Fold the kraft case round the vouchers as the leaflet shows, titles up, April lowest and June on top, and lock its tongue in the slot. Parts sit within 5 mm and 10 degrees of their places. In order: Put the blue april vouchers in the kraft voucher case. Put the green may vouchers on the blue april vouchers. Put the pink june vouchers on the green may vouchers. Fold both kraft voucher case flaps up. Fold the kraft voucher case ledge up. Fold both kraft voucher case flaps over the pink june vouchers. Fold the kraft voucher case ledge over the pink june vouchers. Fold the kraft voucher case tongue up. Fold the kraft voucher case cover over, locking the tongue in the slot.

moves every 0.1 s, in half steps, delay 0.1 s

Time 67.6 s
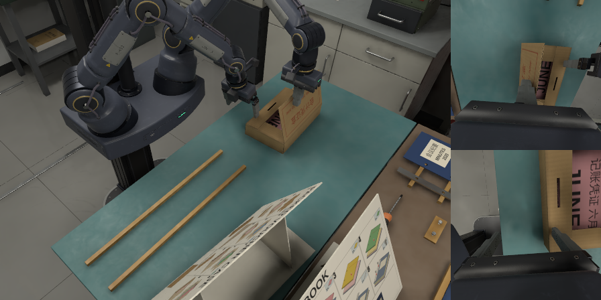C547 R513707495516598515578497438109e449596469 L553683474501600500421501562000e514594535

L480568514
L490560506
L497548502
L500534500
L499518498
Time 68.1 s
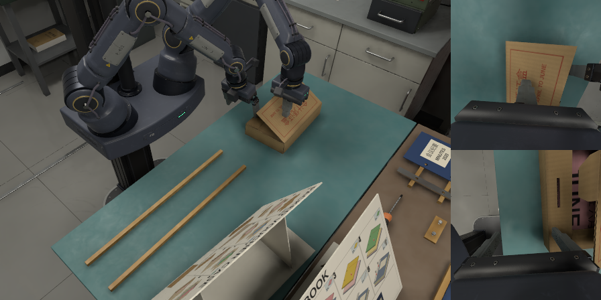C547 R513707495516598515578497438109e449596469 L548699478500600500421500562000e516597534

hold
hold
hold
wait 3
L499506498
L499512498
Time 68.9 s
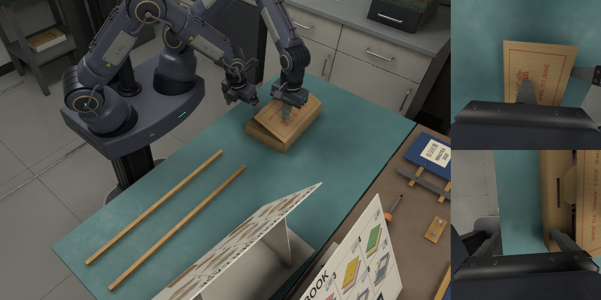C547 R513707495516598515578496438110e449596469 L548701478500600500421500562000e517598533

L499514498
L497510499
L497510499
L497508499
L496510500
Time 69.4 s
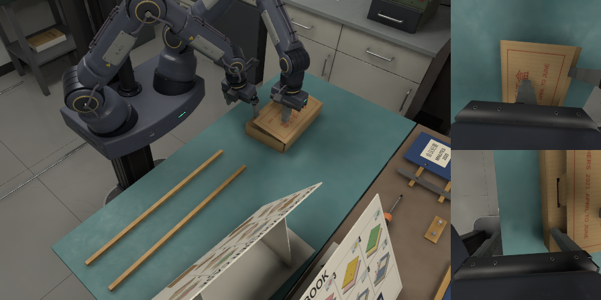C547 R513707495516598515578496438110e449596469 L548704477500600500421500562000e518599532

L494510501
L495512503
L497510502
L497510502
L497508502
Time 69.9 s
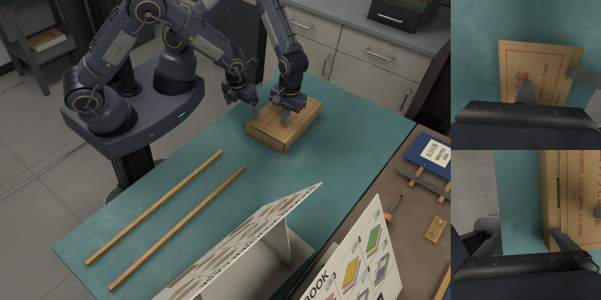C547 R513707495516598515578497438110e449596469 L548706478501600500421501562000e519599532

L497502502
L496492500
L496480500
L498470501
L498474501
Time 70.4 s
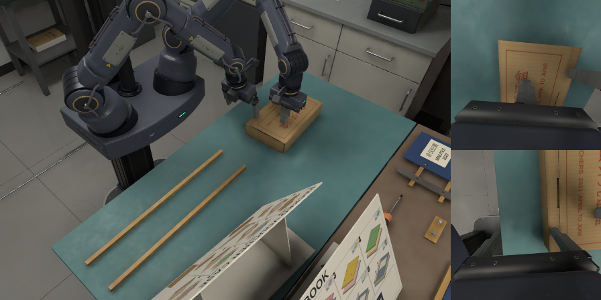C547 R513707495516598515578497438110e449596469 L548704478500600500421500562000e517598533

L498484501
hold
hold
hold
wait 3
R495496499 L516472530501500502540
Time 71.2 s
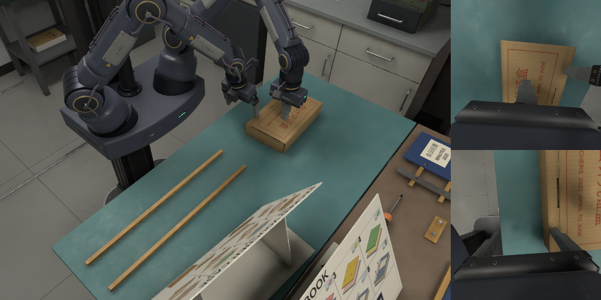C547 R513707495516598515578497438110e449596469 L548701478500600500421500562000e517597534

R494480494 L533448562501500502540
R486466476500500507500e487486475 L541450587502498503540
R476458456496498512500e481482469 L535468598506498506540
R470458439495498515500 L536482602507500508540
R468462435493500516500 L533488601507500508540
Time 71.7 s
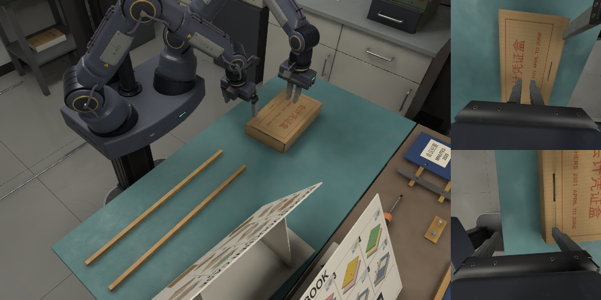C547 R511701490511598514579500438110e446593465 L555693494498600502421497561023e513594544

R466464432491500517500 L533490606507500508540
R466464432491498517500 L532490604507500508528
R467466434493500516500 L531490598506500506500
R470470443494500513500 L527490584506500506500
R481480465 L516494553
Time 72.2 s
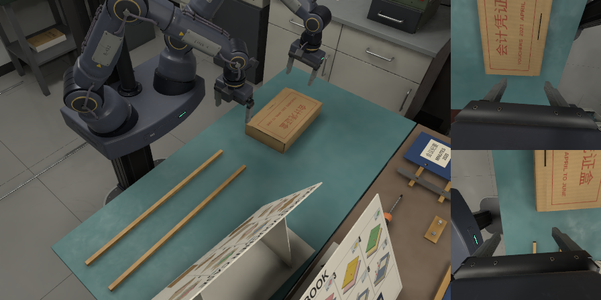C547 R503691472496600507579508439110e440589458 L565690523490599507422488561080e511594553

R490492483498500504500 L507498526
R495498496
hold
hold
hold
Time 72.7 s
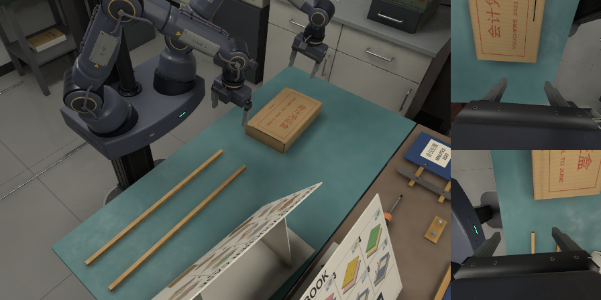C547 R501689468493600506578509439110e439589457 L567690528489599509422486561080e511594554

hold
hold
hold
hold
hold
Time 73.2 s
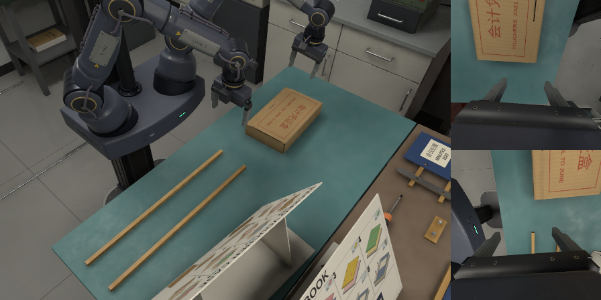C547 R501689468493600506578509439110e439589457 L567690528489599509422486561080e511594554

hold
hold
hold
hold
hold
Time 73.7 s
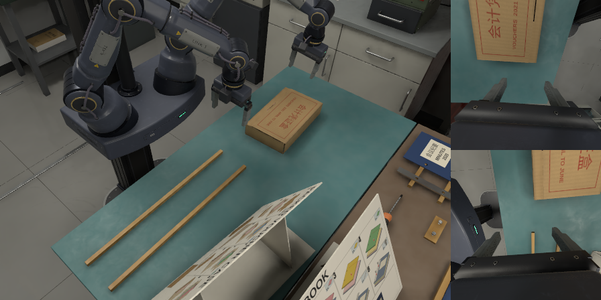C547 R501689468493600506578509439110e439589457 L567690528489599509422486561080e511594554

done
